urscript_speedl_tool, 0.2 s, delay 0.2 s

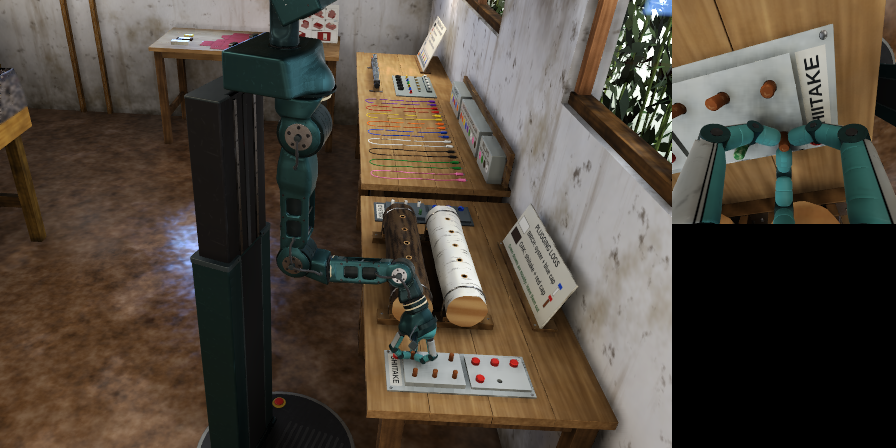R 248 1039 1076, 0 100 0, -71 0 70, 12, tips 0 -14 137, 12 7 137, -13 7 136. Base. Camera 1063, 2 51 86, 100 -5 0

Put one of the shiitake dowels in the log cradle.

speedl(in_tool([0.000, 0.000, 0.000, 0.00, 0.00, 0.00]), a=5)
rq_move(255)
set_thumb([0.000, -0.002, -0.008])
set_index([-0.007, 0.001, -0.012])
set_middle([0.006, -0.003, -0.012])
set_base([0.000, 0.000, 0.00])
